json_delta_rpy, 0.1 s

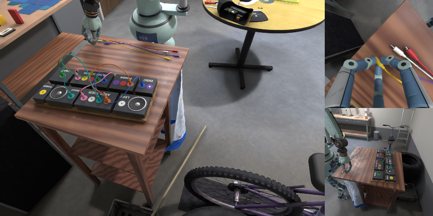R 330 -205 904, 6 -27 -96, -21 94 -28, 10, tips 0 -14 145, 11 5 146, -11 5 146. Base. Camera 1146 456 1478, -60 -21 -77, -27 96 -5

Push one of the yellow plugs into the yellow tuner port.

{"arm": {"position": {"x": 0.0, "y": 0.0, "z": 3.1}, "grip": 0.00, "index": {"index_x": 0.5, "index_y": 1.2, "index_z": -0.6}}}
